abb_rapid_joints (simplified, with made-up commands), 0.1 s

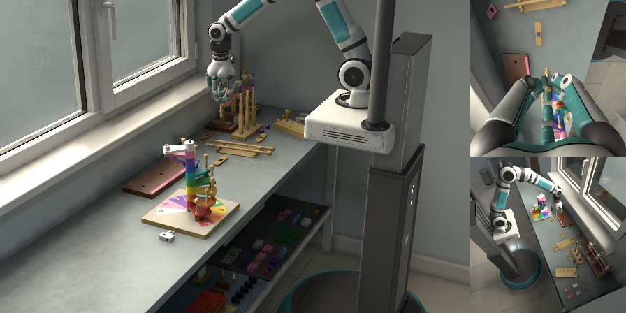R joints -3 22 107 0 51 -122, 565 26 1027, 0 -1 -100, -58 81 0, 9, tips 0 -9 147, 10 -3 147, 8 11 148, -9 12 147, -11 -4 148. Torso joints 725. Base. Camera -553 2126 1865, 41 -81 -41, -89 -45 0
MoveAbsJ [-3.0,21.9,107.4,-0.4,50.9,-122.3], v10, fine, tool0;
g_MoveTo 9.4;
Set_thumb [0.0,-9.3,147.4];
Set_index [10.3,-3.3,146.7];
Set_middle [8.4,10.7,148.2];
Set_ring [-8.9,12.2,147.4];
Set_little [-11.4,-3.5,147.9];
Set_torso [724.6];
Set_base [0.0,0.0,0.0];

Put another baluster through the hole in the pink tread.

MoveAbsJ [-8.4,21.9,105.1,0.4,52.9,-124.4], v400, fine, tool0;
g_MoveTo 0.0;
Set_thumb [0.0,1.7,141.4];
Set_index [0.3,1.6,140.6];
Set_middle [-3.4,-3.3,137.3];
Set_ring [0.4,0.1,139.3];
Set_little [4.4,1.2,138.9];
